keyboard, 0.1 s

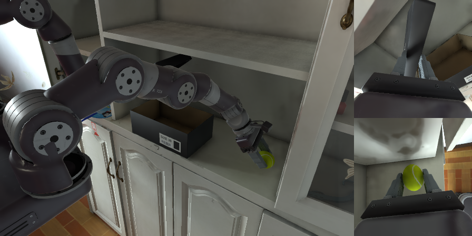R 299 560 686, 58 80 -16, -50 19 -85, 51. L -142 363 918, 68 11 73, 40 78 -49, 35. Camera 644, 0 50 86, 100 0 0

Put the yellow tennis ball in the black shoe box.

R> a9 r14 w7 q1 x2 L> x10
